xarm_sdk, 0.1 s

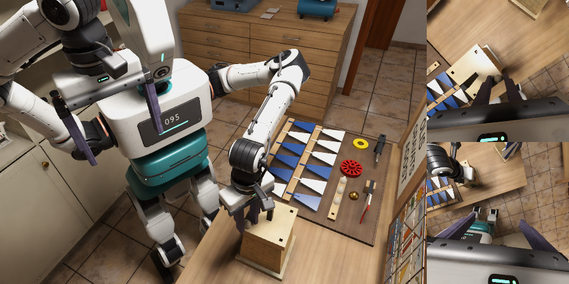R 331 -171 516, 0 0 -100, 0 -100 0, 128. L 471 22 202, 2 0 -100, -3 -100 0, 34. Base. Camera 776 -234 888, -62 36 -69, 56 82 -8
right.set_servo_cartesian([331.0, -171.3, 516.3, -180.0, 0.0, 0.0])
right.set_gripper_position(850)
left.set_servo_cartesian([470.7, 22.0, 201.8, -180.0, -1.0, -1.8])
left.set_gripper_position(229)
base.move(0.0, 0.0, 0.0)

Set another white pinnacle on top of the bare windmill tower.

left.set_servo_cartesian([470.7, 22.0, 206.8, -180.0, -1.0, -1.8])
base.move(-0.2, 0.0, 0.0)
